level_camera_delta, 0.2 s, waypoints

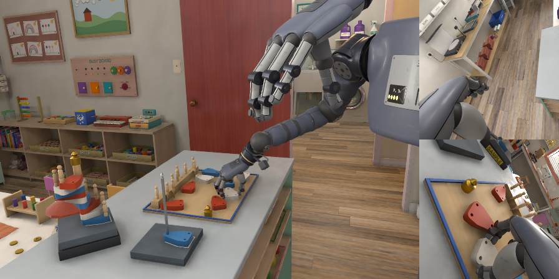R 52 510 1113, -4 97 24, -99 0 -14, 44, tips 15 18 125, 23 76 125, 6 77 125, -9 40 64, -21 39 57. L 110 75 426, 0 100 0, 95 0 32, 96, tips 15 12 123, 21 -106 124, 4 -106 125, -13 -107 122, -28 -104 102. Base. Camera 541, -1 26 96, 100 5 0

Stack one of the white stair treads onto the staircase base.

R500496500500500500485t505544483i498477494m499476492r499500497l501500497 L499500500
